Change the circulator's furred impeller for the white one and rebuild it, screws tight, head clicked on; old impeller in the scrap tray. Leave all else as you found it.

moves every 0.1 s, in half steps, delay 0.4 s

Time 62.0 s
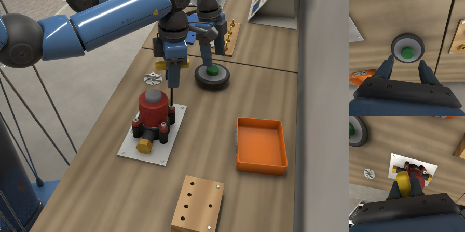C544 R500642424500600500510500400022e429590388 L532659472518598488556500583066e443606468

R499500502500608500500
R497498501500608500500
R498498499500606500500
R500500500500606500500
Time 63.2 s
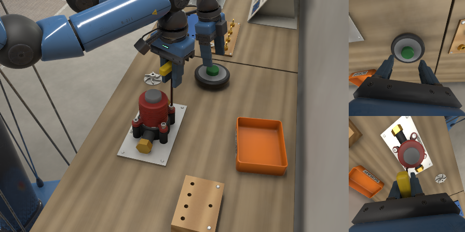C544 R500642424500600500427500569022e428591388 L532659472518598488556500583066e443606468

R500500500500608500500
R500498500500608500500
R500498500500606500500
R500498500500606500500
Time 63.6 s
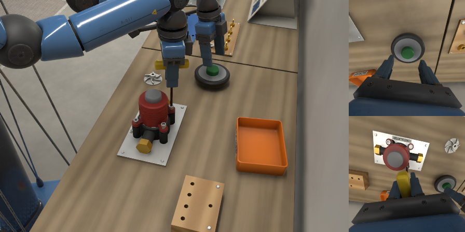C544 R500642424500600500490500599022e428591388 L532659472518598488556500583066e443606468

R500500500500606500500
R500500500500606500500
R500498500498608499500
R500498500498600499500
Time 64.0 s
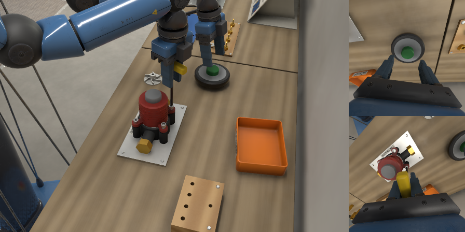C544 R500642424500600500573500569022e429591388 L532659472518598488556500583066e443606468

R500500500500562500500
R500502500
R498508499
R498514499
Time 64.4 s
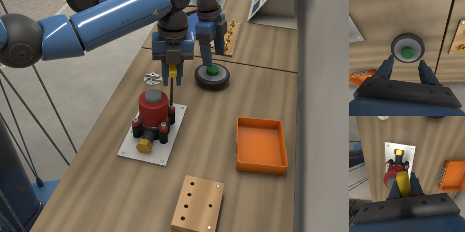C544 R500642424500600500600500494022e429590388 L532659472518598488556500583066e443606468

R500510500501500498500
R500504500
hold
hold
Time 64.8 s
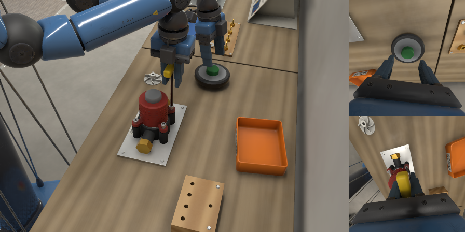C544 R500643424499600500595500467022e429590388 L532659472518598488556500583066e443606468

R500504500500454500500
R500504500500410500500
R500504500500394500500
R500504500500392500500
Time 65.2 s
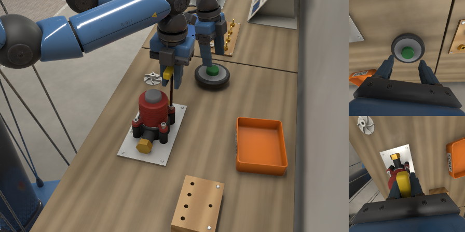C544 R500644424500600500595500467022e428591388 L532658472518598488556500583066e443606468

R500504500500390500500
R500504500500390500500
R500504500500390500500
R500504500500390500500
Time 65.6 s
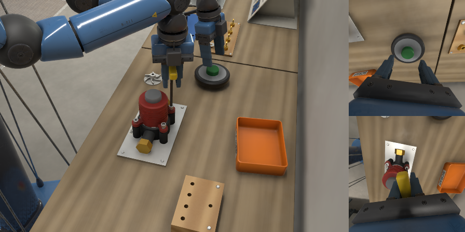C544 R500644424500600500598500520022e429591388 L532659472518598488556500583066e443606468

R500504500500392500500
R500504500500392500500
R500504500500390500500
R500504500500390500500
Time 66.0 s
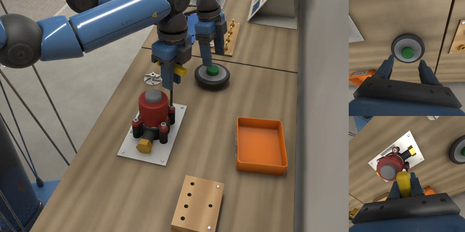C544 R500644424500600500552500585022e429591388 L532659472518598488556500583066e443606468

R500504500500390500500
R502504501500392500500
R502504501500392500500
R500504500503390499500
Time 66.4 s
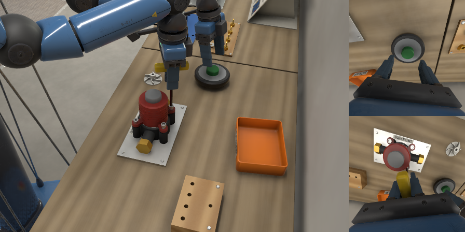C544 R500644424500600499484500599022e429591388 L532659472518598488556500583066e443606468

R500504500503390499500
R502504501500390500500
R502504501500390500500
R500504500501390498500
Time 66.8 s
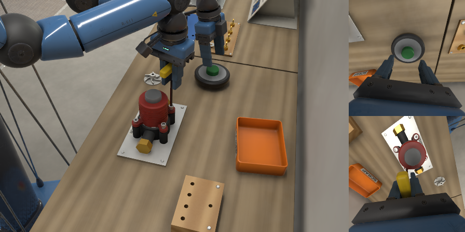C544 R500644424500600499412500547022e429590389 L532658472518598488556500583066e443606468

R500504500501392498500
R502504501500392500500
R502504501500390500500
R500502500500390500500
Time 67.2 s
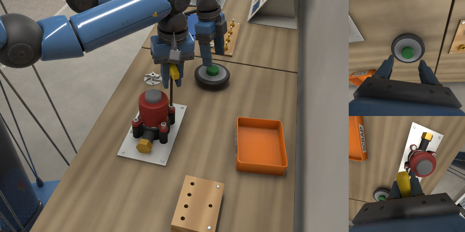C544 R500644424500600499406499467022e429590388 L532658472518598488556500583066e443606468

R500502500500392500500
R500500500500400500500
R500494500500440500500
R500486500500492500500
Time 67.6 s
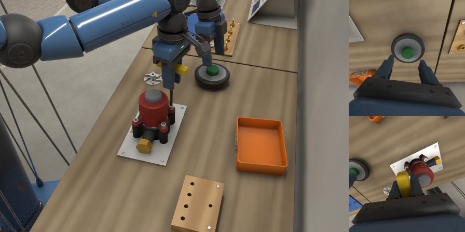C544 R500643424500600499460499408022e429591388 L532658472518598488556500583066e443606468

R500488500500546500500
R500494500500586500500
R500498500500604500500
R500498500500608500500
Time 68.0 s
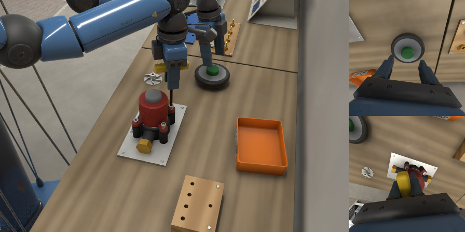C544 R500643424500600499525499403022e428591388 L532659472518598488556500583066e443606468

R500500500500606500500
R500500500500606500500
R498498499500606500500
R498498499498606499500
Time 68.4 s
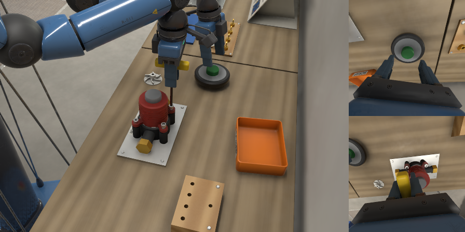C544 R500642424500600500471500404022e429590388 L532659472518598488556500583066e443606468

R497500501498606499500
R499500502500608500500
R500498500500608500500
R500498500500606500500
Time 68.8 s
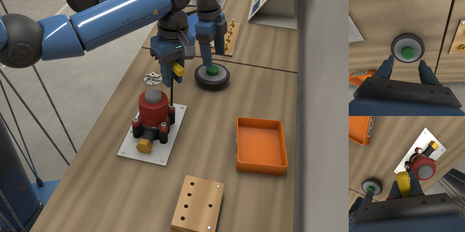C544 R500642424500600500411500455022e429591388 L532659472518598488556500583066e443606468

R500500500500606500500
R500500500500606500500
R500498500501606498500
R499498502501608498500
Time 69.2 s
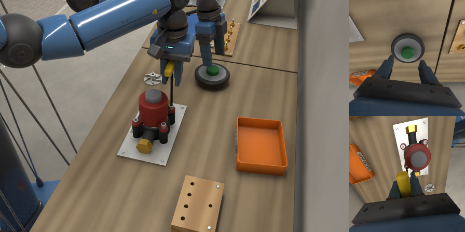C544 R500642424500600499406500535022e429590388 L532659472518598488556500583066e443606468

R497500501500608500500
R498500499499606502500
R500498500500606500500
R502498501500606500500
